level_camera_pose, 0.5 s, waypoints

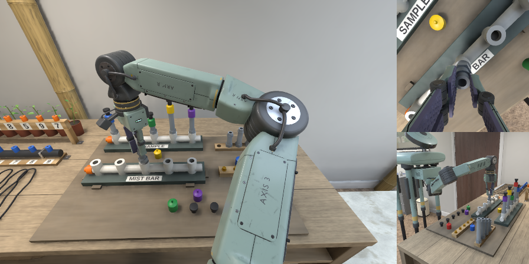R -186 345 398, 0 100 0, 71 0 -71, 18. Base. Head 0 35. Camera 489, 0 58 82, 100 0 0
R453586349500600500571500429018 B500500500 E500500

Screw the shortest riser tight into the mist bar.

R453587349500600500459500409015 E501499
